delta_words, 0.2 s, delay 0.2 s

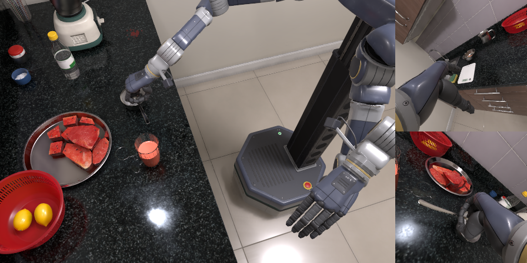R -227 876 671, -14 99 -9, -96 -16 -25, 0, tips 17 39 106, 20 50 107, 6 43 67, -10 41 60, -22 40 55. L 243 689 212, -28 94 -21, 69 34 63, 96, tips 15 12 123, 21 -106 124, 4 -106 125, -13 -107 122, -28 -104 102. Camera 954, -1 85 53, 100 1 0

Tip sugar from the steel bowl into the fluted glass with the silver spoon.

R right 8 up 5 away 3 tipnear 12 ccw 8 tipright 6t501504498i500496497m500500500r500500500l501500500 L right 0
